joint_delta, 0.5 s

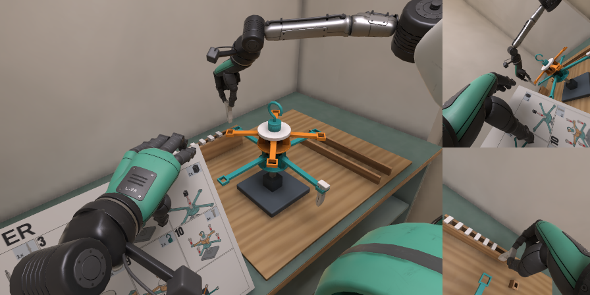R joints 120 16 -110 63 86 -62 51, 695 -55 204, 1 0 -100, 100 0 1, 10, tips 15 28 124, 15 61 125, 6 45 63, -10 42 56, -22 42 51. L joints 1 45 42 135 105 -68 -38, 406 250 266, 54 -39 -74, -34 70 -62, 96, tips 15 12 123, 21 -106 124, 4 -106 125, -13 -107 122, -28 -104 102. Torso joints 211. Base. Camera 75 360 565, 70 -43 -57, -57 -82 -9

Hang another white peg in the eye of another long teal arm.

R573539483647503463601490t501512497i501489497m500500500r500500500l501500500 L503503502501501500504500 T498 B500500500
